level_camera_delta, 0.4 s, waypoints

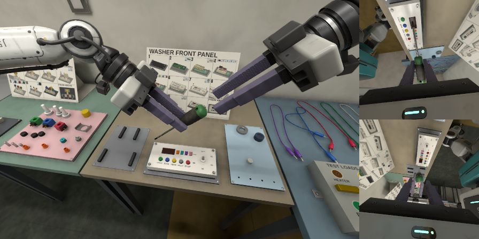R 89 185 249, -69 72 9, -13 -1 -99, 46. L 6 265 260, 70 70 -9, 13 0 99, 29. Base. Camera 449, 0 70 71, 100 0 0

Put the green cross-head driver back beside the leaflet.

R500500500 L500500500500500500471 B500500474
